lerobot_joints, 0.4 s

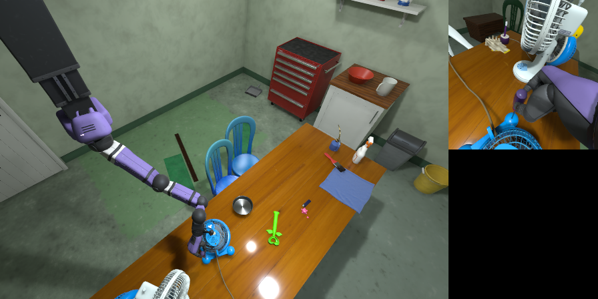R joints -26 46 41 74 -52 44, 641 90 970, 36 14 -92, 12 -99 -10, 2, tips 16 31 121, 16 63 122, 7 32 70, -8 28 65, -17 31 56. Torso joints 409. Base. Camera 967 -40 2238, -48 44 -76, 68 73 0
{"j1.pos": -25.5, "j2.pos": 45.5, "j3.pos": 40.9, "j4.pos": 73.9, "j5.pos": -52.0, "j6.pos": 44.2, "grip.pos": 2, "thumb_x.pos": 16.4, "thumb_y.pos": 31.1, "thumb_z.pos": 121.2, "index_x.pos": 16.2, "index_y.pos": 62.8, "index_z.pos": 122.3, "middle_x.pos": 6.6, "middle_y.pos": 32.5, "middle_z.pos": 69.9, "ring_x.pos": -8.1, "ring_y.pos": 28.5, "ring_z.pos": 64.6, "little_x.pos": -16.8, "little_y.pos": 31.1, "little_z.pos": 56.2, "t1.pos": 409.0, "forward.pos": 0.0, "left.pos": 0.0, "turn_left.pos": 0.0}

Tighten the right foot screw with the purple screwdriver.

{"j1.pos": -25.2, "j2.pos": 42.1, "j3.pos": 50.5, "j4.pos": 75.2, "j5.pos": -53.5, "j6.pos": 34.7, "grip.pos": 0, "thumb_x.pos": 20.2, "thumb_y.pos": 69.4, "thumb_z.pos": 99.5, "index_x.pos": 23.6, "index_y.pos": 22.8, "index_z.pos": 102.3, "middle_x.pos": 6.6, "middle_y.pos": 31.7, "middle_z.pos": 70.3, "ring_x.pos": -8.2, "ring_y.pos": 28.6, "ring_z.pos": 63.4, "little_x.pos": -16.4, "little_y.pos": 31.1, "little_z.pos": 57.0, "t1.pos": 408.8, "forward.pos": 0.0, "left.pos": 0.0, "turn_left.pos": 0.0}
